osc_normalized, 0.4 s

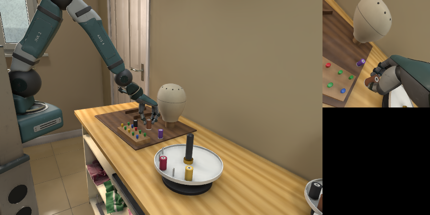R 387 -347 931, -8 -9 -99, 78 -62 0, 17, tips 15 29 124, 24 60 126, 7 62 125. Camera -417 -800 1308, 85 42 -32, 45 -89 3

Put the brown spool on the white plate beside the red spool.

[-0.449, -0.369, 0.156, -0.003, -0.005, -0.308, 0.95, 0.000, 0.000, 0.000, 0.000, 0.000, 0.000, 0.000, 0.000, 0.000]
